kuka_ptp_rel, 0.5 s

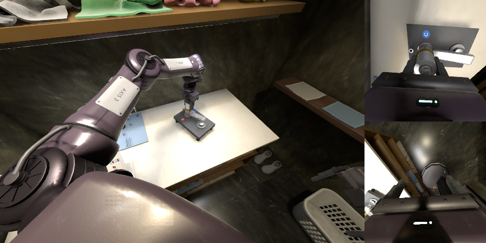R joints 157 67 -143 131 -84 24 -156, 355 -302 293, 0 0 -100, -87 -50 0, 110. L joints 99 18 -131 44 -67 32 -81, 651 276 152, 0 0 -100, -35 -94 0, 45. Torso joints 816. Base. Camera 124 36 683, 56 31 -77, 48 -88 0

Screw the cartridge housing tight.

R: PTP_REL {A1 -0.13, A2 0.09, A3 -0.10, A4 0.08, A5 0.12, A6 -0.23, A7 0.05}
L: PTP_REL {A1 1.18, A2 -0.45, A3 -3.76, A4 1.53, A5 3.08, A6 2.59, A7 -56.46}
L: GRIP(35.4)
SET_torso({t1 1.4})
